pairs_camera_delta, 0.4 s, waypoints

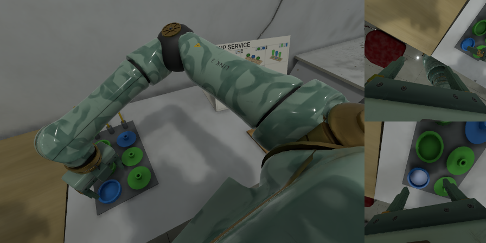R -222 174 434, 1 66 75, 47 -67 58, 87. L -365 229 166, 0 66 75, 74 -50 44, 102. Base. Head -43 49. Camera 521, 0 -66 -75

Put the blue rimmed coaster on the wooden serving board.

R: position x=-15 y=+18 z=+4 rotation rx=+0.1 ry=-0.5 rz=+0.3 | L: position x=+0 y=+0 z=+0 | base forward=+0 left=+0 turn_left=+0.0
